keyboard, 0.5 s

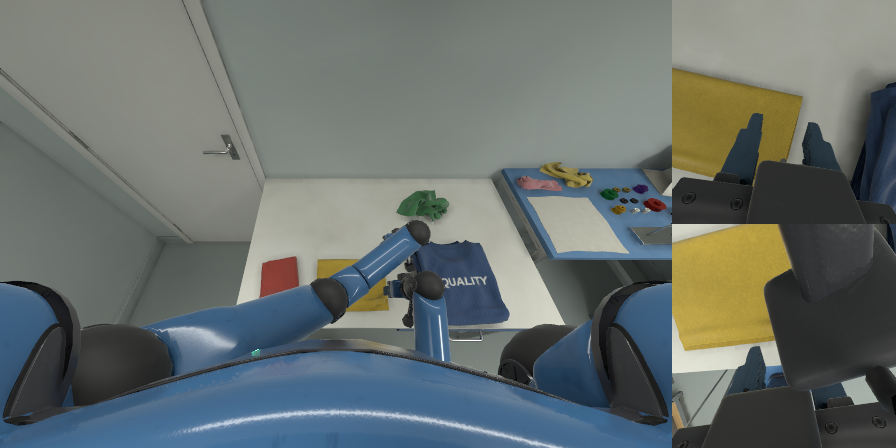R 195 762 219, -14 97 22, 99 14 2, 42. L 198 764 385, -14 95 27, 99 14 3, 42. Base. Head 0 57. Camera 1745, 0 84 54, 100 0 0

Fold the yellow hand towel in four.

R> f53 s1 L> f53
